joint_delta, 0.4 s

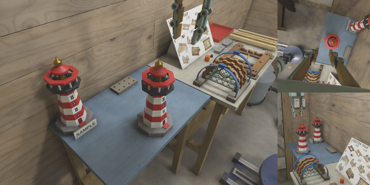R joints -41 33 87 0 59 125, 657 535 418, 2 1 -100, 99 10 2, 50. Torso joints 179. Camera 375 1061 664, 52 -57 -64, -74 -67 0

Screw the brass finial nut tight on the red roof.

R500503494501513499500
